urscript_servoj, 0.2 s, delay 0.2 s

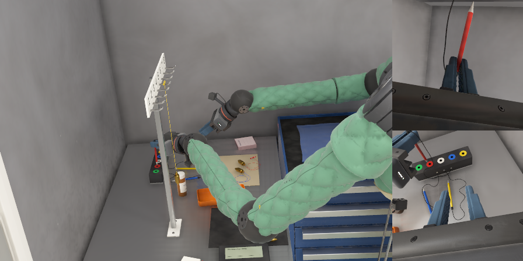R joints 37 45 -49 96 -146 43 -155, 912 -282 140, 74 25 -63, 35 -93 4, 28. L joints 39 -2 -44 63 142 36 63, 1036 -145 138, 97 -12 -22, 13 99 4, 6. Torso joints 924. Base. Camera -105 1232 1055, 51 -74 -44, -85 -52 -10
servoj([0.6510, 0.7925, -0.8632, 1.6772, -2.5430, 0.7563, -2.7127]) # right
rq_move(191) # right
servoj([0.6837, -0.0424, -0.7721, 1.1006, 2.4777, 0.6362, 1.1032]) # left
rq_move(242) # left
set_torso([0.924])
set_base([0.000, 0.000, 0.0000])

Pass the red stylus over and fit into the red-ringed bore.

servoj([0.6864, -0.0598, -0.7531, 1.0829, 2.4778, 0.6529, 1.1192]) # left
rq_move(254) # left
set_base([0.000, 0.000, 0.0001])
